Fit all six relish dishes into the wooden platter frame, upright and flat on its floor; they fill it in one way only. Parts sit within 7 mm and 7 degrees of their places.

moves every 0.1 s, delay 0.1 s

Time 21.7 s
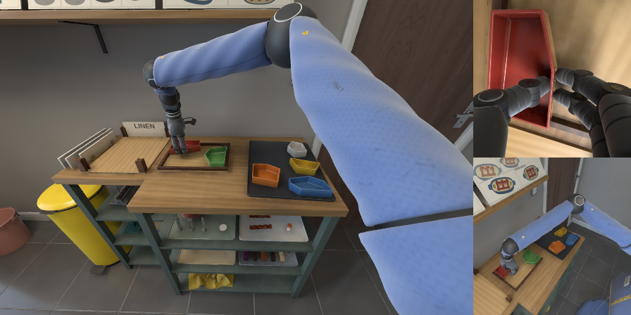C534 R434607432499599515514515402005t500487677i515514678m485513678e529496367 E489534

R501481498i500506500m500507500
R508472498i500503500
R517468498t500499500e513483493
R532473498e528483495
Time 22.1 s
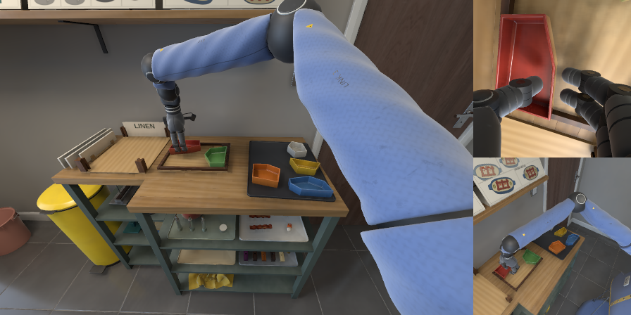C534 R436601431499599515514515402023t500476677i515522678m485522678e531492366 E489534

R546483498499500500500e541488499
R554492498e549493501
R554497498
R553498497
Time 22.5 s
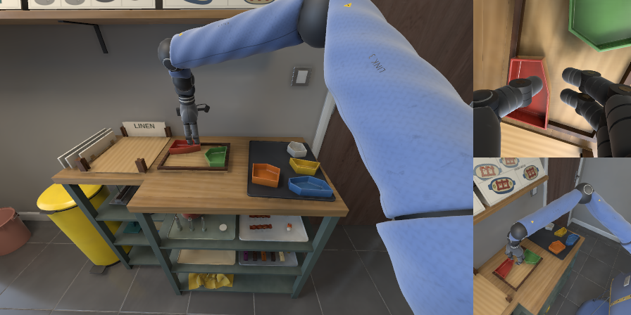C534 R453593431498599515514515402024t500476677i515522678m485522678e548485364 E489534

R553498497
R554499496e547499496
R554499496498500500500e545499494
R554498497
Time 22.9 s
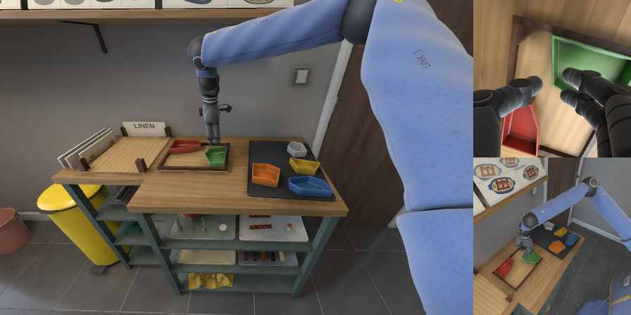C534 R476593429498599515514515402024t500476677i515522678m485522678e570484362 E489534

R554499497499501499500
R554499497
R553498497e543502488
R554498497499500500500e542502486
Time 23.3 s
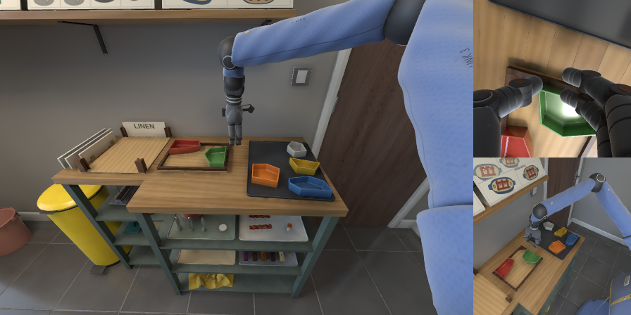C534 R499593428498599514513514402024t500476677i515522678m485522678e590484357 E489534

R554498497
R554498497
R554499497499500499500
R554499497e536506483
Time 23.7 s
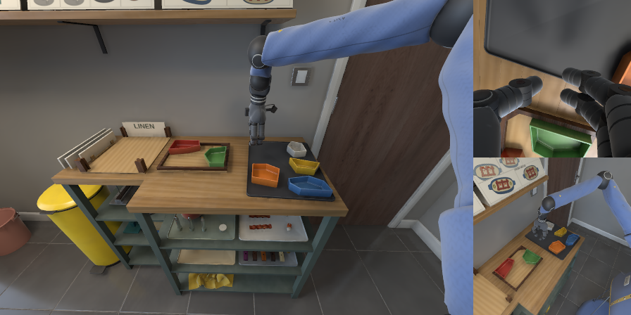C534 R523593427498599513513513402024t500476677i515522678m485522678e609485350 E489534

R553498497e535504481
R553498497e536507481
R554498497e536510481
R554499497499501499500e534511481
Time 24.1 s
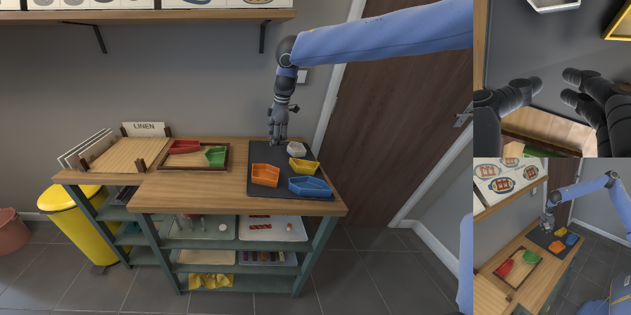C534 R546593426498599512514512402024t500476677i515522678m485522678e626488341 E489534

R553500497e531511481
R547503498e527510483
R540506497
R526508498
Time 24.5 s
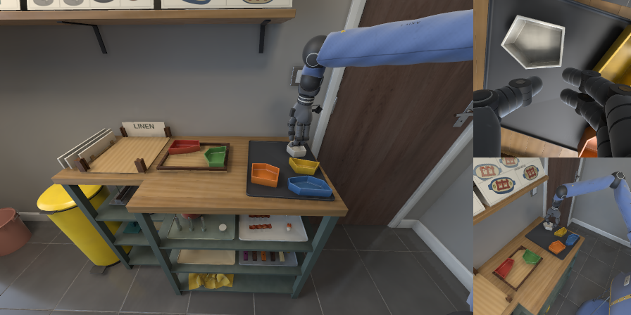C534 R568594424498599511513511401024t500476677i515522678m485522678e639492332 E489534

R514510499
R505507499
hold
R499498498500500500500
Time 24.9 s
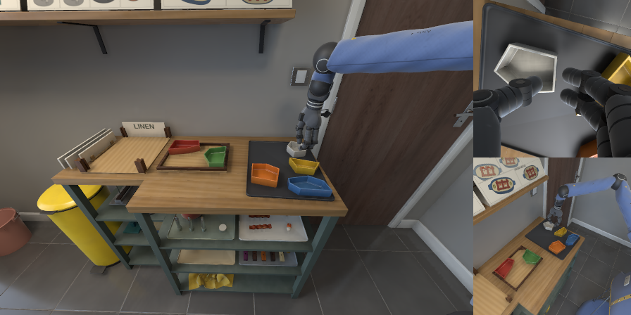C534 R576598424498599511513511401024t500476677i515522678m485522678e644495330 E489534

hold
R499499499t500504500i500496500m500496500
R499505499t500505500m500495500
R499512499t500505500i500495500m500495500
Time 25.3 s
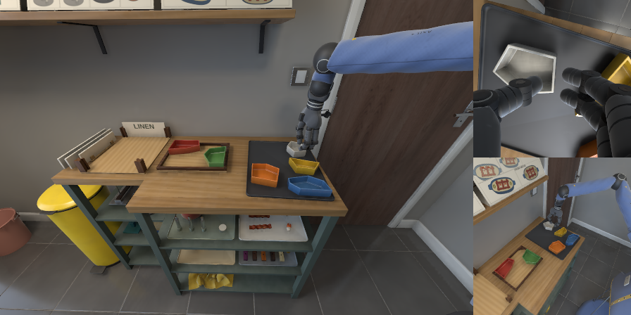C534 R576598424498599511513511401022t500477677i515521678m485522678e644495330 E489534

R500518499t500505500i500495500m500495500
R500520499t500505500i500495500m500495500
R499517499t500505500i500495500m500495500
R499512499t500505500i500495500m500495500e500505503
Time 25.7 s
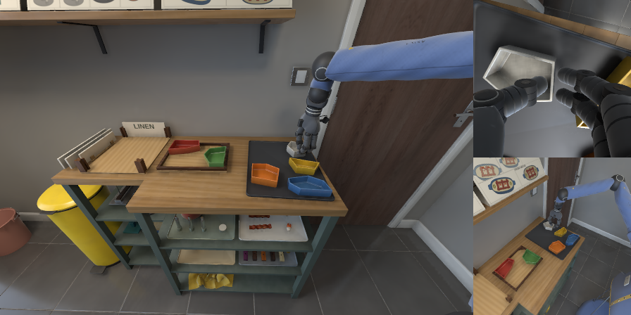C534 R576605424498599511513511401010t500483677i515515678m485515678e645499332 E489534

R499506499t500505500i500495500m500495500
Rt500501500i500495500m500495500
R499499498t500504498i500497498m500496498
Rt500514493i500490495m500490495
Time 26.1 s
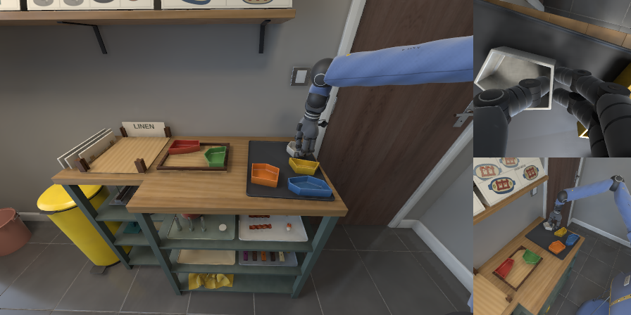C534 R576609424498599511513511401002t500487677i515511679m485511679e644499332 E489534

Rt500523488i500484492m500484492
Rt500525486i500482491m500482491
R499497499t500524487i500482492
R499490499
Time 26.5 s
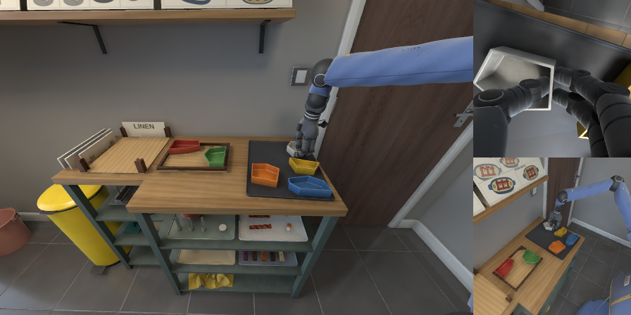C534 R576609424498599511513511401000t500489676i515510677m485510677e644500332 E489534

R499481499
R496469499501503500500
R491462498501506500500
R476462498500509500500e482481505
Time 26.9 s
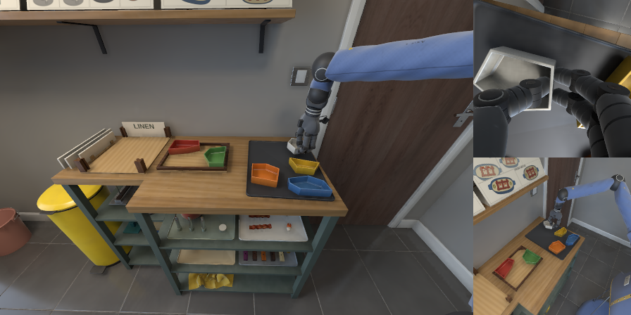C534 R575603424498599511511511401000t500489676i515510677m485509677e644497331 E489534

R462470498500512499500e472480513
R450480499500514499500e466484520
R447490499500515500500e465490523
R446496499500515500500e463493524
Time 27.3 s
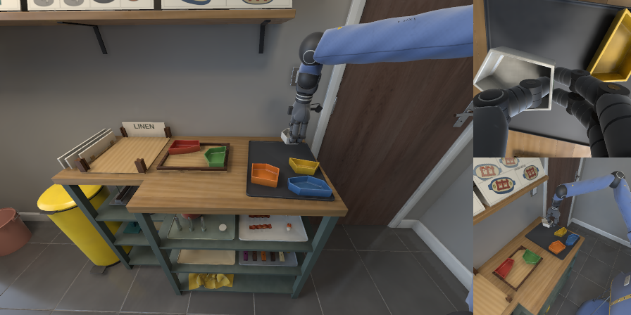C534 R561591424501599511495511401000t500489676i515510677m485509677e634489335 E489534

R446498498500516500500e462495524
R445497497500516501500e459493522
R445498497500517501500e454484517
R445498498501517500500e451485516
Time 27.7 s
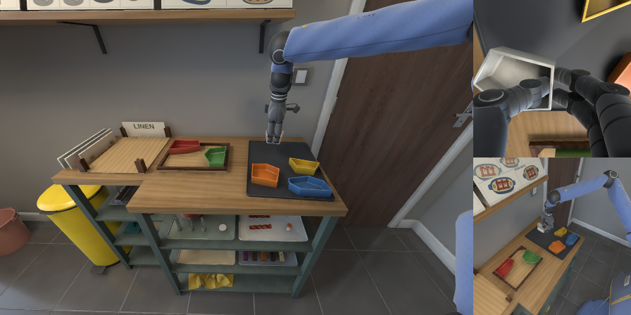C534 R539590424504599510472511405000t500489676i515510677m485509677e617485345 E489534

R445497498501517500500e453493518
R446498498500517500500e455501519
R446498498500517501500e450494515
R446499498501518500500e446489510
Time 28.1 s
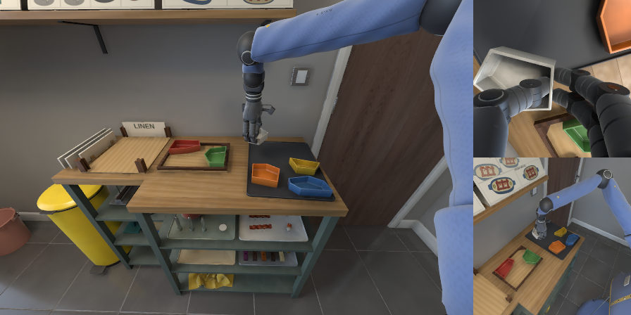C534 R516590424507599509449511415000t500489676i515510677m485509677e596480352 E489534

R445497497501518500500e447494510
R445498497500517500500e450504513
R446499498500517500500e447501509
R446499499501517500500e443497504
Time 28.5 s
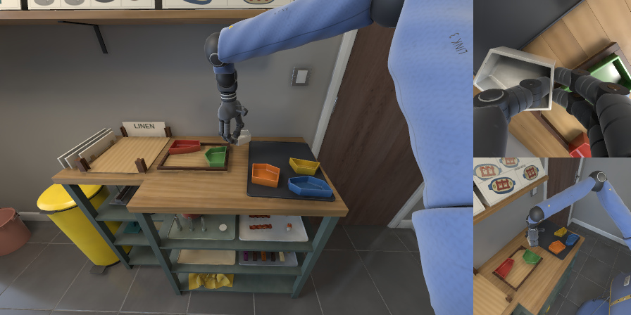C534 R494590424509599507428512431000t500489676i515510677m485509677e574477357 E489534

R445498498501516500500e445501503
R446498497501516500500e448509506
R447499498500516500500e445506501
R446499499500515500500e441503496
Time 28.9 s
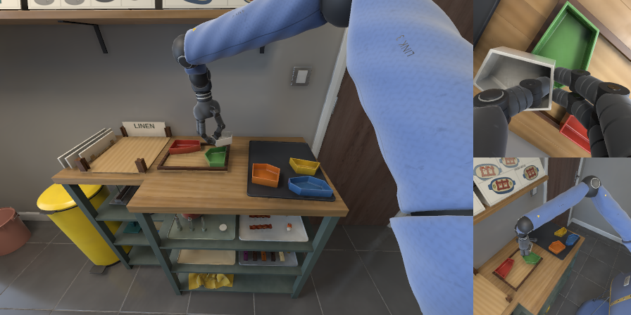C534 R471590424511599505414512451000t500489676i515510677m485509677e551477359 E489534

R446500498501514500500e443508497
R452504497501512500500e452516501
R461508498501510500500e460519503
R474510499501507500500e473517503
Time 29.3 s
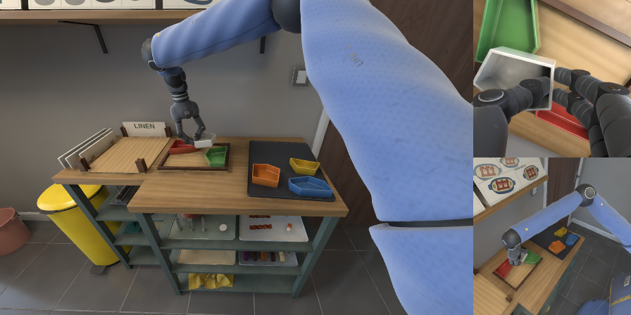C534 R450591424512599503405512470000t500489676i515510677m485509677e528480358 E489534

R486511499500505500500e485515504
R495506499e494510503
hold
hold
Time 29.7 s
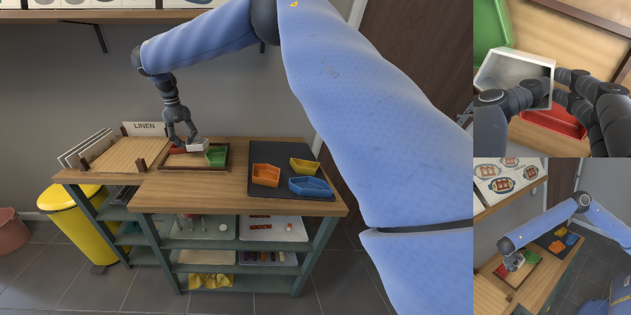C534 R442595424512599502403512478000t500489676i515510677m485509677e520485359 E489534

R499498498501500500500
hold
hold
R500502499499500501500
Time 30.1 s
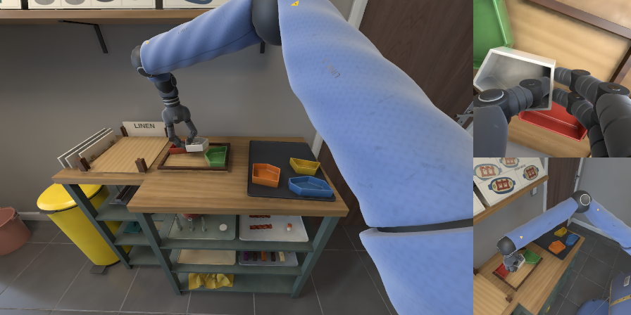C534 R442595424512599502403512478000t500489676i515510677m485509677e521484359 E489534

R500506499499500503500
R500510499
R500511499
R499513498
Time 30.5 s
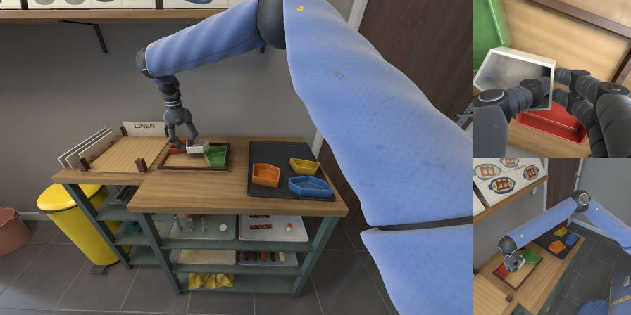C534 R442598424509600501403509478000t500489676i515510677m485509677e524486361 E489534

R499513499
R500512499
R501510499
R501508500
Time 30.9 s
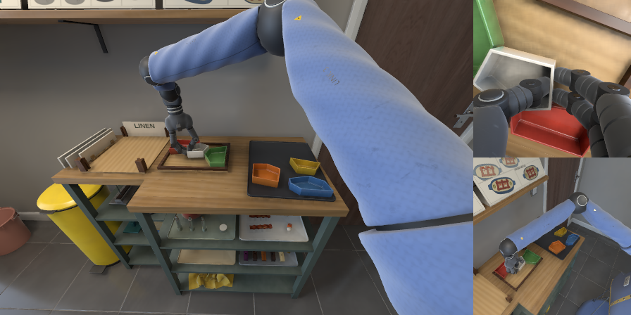C534 R442604424509600501403509478000t500489676i515510677m485509677e524490363 E489534

R500506500
hold
R499500499
hold
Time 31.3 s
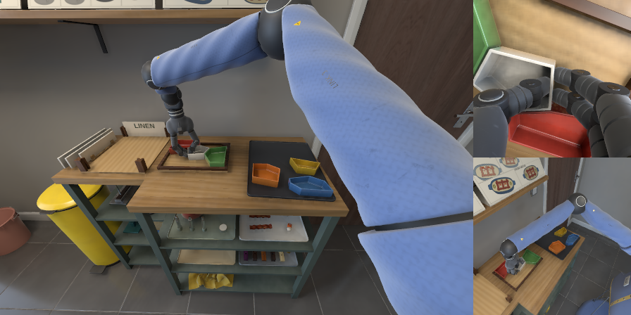C534 R443607424509600501403509478000t500489676i515510677m485509677e525492364 E489534

hold
Rt500512494i500491496m500491496
R500499499t500499500i500499500m500499500
Rt500499500i500501500m500501500
R499498499t500498500i500503500m500503500
